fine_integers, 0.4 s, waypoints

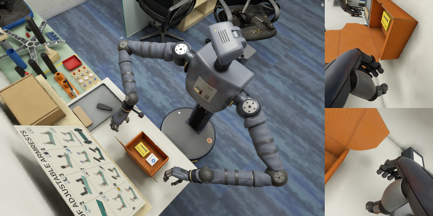R 519 -238 857, 0 0 -100, 100 -1 0, 67, tips 15 6 125, 21 88 125, 4 88 125, -13 88 122, -27 90 109. L 533 195 857, 67 -1 -74, -2 100 -4, 23, tips 15 -28 124, 21 -66 125, 4 -66 126, -12 -67 122, -28 -70 110. Base. Camera 722 204 2015, -36 -28 -89, -71 70 7
51908,-23786,85668,22354,22046,43,6685,1523,591,12451,2133,8784,12548,354,8769,12539,-1274,8805,12185,-2733,9008,10889,53282,19539,85659,-428,24068,-342,2340,1517,-2765,12431,2108,-6599,12536,393,-6610,12560,-1228,-6724,12158,-2782,-6954,10957,0,0,0

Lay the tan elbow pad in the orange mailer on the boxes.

59112,-38296,85156,22702,21743,31,6698,1531,575,12450,2125,8746,12547,356,8788,12541,-1271,8823,12185,-2731,9024,10920,53274,19565,85647,-430,24069,-334,2352,1529,-2732,12438,2105,-6596,12581,371,-6583,12489,-1230,-6716,12161,-2781,-6936,10956,10,0,-3
